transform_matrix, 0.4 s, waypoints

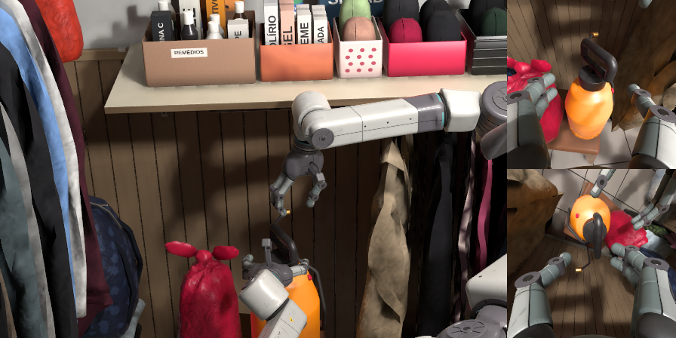R 779 2 916, 19 5 -98, 26 96 10, 57, tips 0 -38 146, 12 36 147, -12 36 147. L 755 88 810, 61 -72 -34, -75 -65 5, 105, tips 0 62 146, 12 -60 147, -12 -60 147. Camera -388 1134 1859, 67 -58 -46, -67 -74 -4
right matrix: -0.947 0.261 0.186 0.779 0.274 0.961 0.049 0.002 -0.165 0.097 -0.981 0.916; gripper: 0.057; thumb: 0.000 -0.038 0.146; index: 0.012 0.036 0.147; middle: -0.012 0.036 0.147
left matrix: 0.253 -0.755 0.605 0.755 -0.225 -0.654 -0.722 0.088 0.941 0.046 -0.335 0.810; gripper: 0.105; thumb: 0.000 0.062 0.146; index: 0.012 -0.060 0.147; middle: -0.012 -0.060 0.147

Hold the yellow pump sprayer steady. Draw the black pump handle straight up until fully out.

right matrix: -0.941 0.276 0.196 0.794 0.289 0.956 0.039 0.017 -0.176 0.093 -0.980 0.893
left matrix: 0.148 -0.784 0.603 0.762 -0.179 -0.620 -0.764 0.073 0.973 0.005 -0.232 0.780; thumb: 0.000 0.062 0.145; index: 0.012 -0.061 0.147; middle: -0.012 -0.061 0.147
